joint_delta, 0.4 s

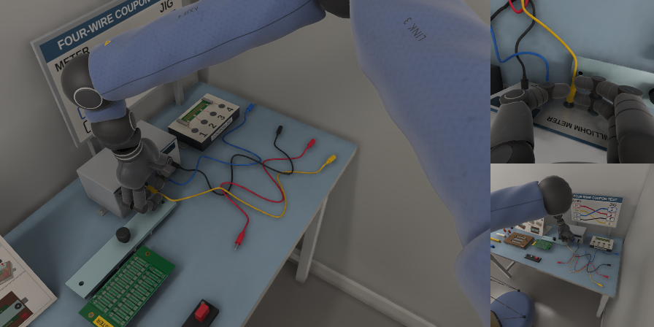R joints 95 35 -117 95 -73 -8 34, 810 -287 39, 8 -20 -98, -42 88 -21, 5, tips 0 -15 158, 15 12 159, -15 13 160. Torso joints 734. Base. Camera 230 -89 759, 53 -43 -73, -63 -78 0

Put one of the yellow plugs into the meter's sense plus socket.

R500498500497500501498495t500516490i500486493m500485492 B500500500
